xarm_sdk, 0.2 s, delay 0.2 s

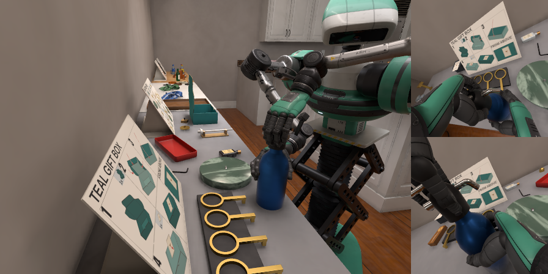R 522 114 904, 59 69 -42, 76 -65 0, 77, tips 15 2 124, 21 92 125, 4 95 125, -12 94 121, -27 91 109. L 516 106 1016, 0 1 -100, -100 -7 0, 39, tips 16 -22 124, 21 -75 125, 3 -77 125, -12 -72 122, -28 -73 109. Base. Camera 996 523 1256, -47 -80 -37, -86 50 1
right.set_servo_cartesian([521.7, 113.8, 904.5, 179.9, -64.9, 49.4])
right.set_gripper_position(679)
right.move_thumb(15.5, 1.6, 124.3)
right.move_index(20.7, 92.0, 125.1)
right.move_middle(3.5, 94.6, 125.2)
right.move_ring(-12.3, 93.7, 121.4)
right.move_little(-27.4, 90.6, 108.7)
left.set_servo_cartesian([515.6, 106.2, 1015.8, -179.8, 0.4, -86.1])
left.set_gripper_position(341)
left.move_thumb(15.9, -22.5, 123.9)
left.move_index(21.1, -75.5, 125.4)
left.move_middle(3.3, -76.6, 125.5)
left.move_ring(-12.4, -71.6, 121.7)
left.move_little(-27.9, -73.3, 108.8)
base.move(0.0, 0.0, 0.0)

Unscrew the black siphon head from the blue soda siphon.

right.set_servo_cartesian([521.3, 113.9, 904.7, 180.7, -65.0, 48.6])
right.set_gripper_position(548)
right.move_thumb(19.2, 46.6, 117.3)
right.move_index(19.6, 68.0, 124.2)
right.move_middle(3.8, 80.0, 124.3)
right.move_ring(-11.7, 85.8, 121.4)
right.move_little(-27.3, 90.5, 108.8)
left.set_servo_cartesian([514.9, 106.3, 1021.4, -179.8, 0.4, -86.0])
left.set_gripper_position(206)
left.move_thumb(18.9, -60.4, 108.9)
left.move_index(20.1, -48.5, 117.4)
left.move_middle(4.5, -58.6, 120.5)
left.move_ring(-12.4, -67.6, 121.7)
left.move_little(-27.9, -69.3, 108.8)
base.move(0.0, 0.1, 0.0)
